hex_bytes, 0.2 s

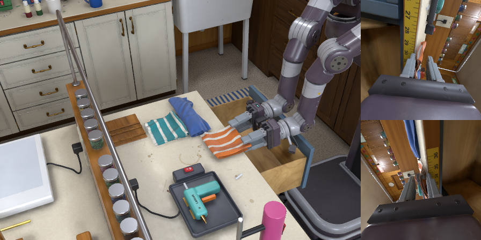R 149 960 1091, -89 13 -43, 12 99 6, 30. L 184 962 1004, -94 14 -32, -13 -99 -4, 30. Base. Camera 1780, -3 64 77, 100 4 0

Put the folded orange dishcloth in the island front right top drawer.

80580C803800800800BB57FC7F0802800800800BD1800800800
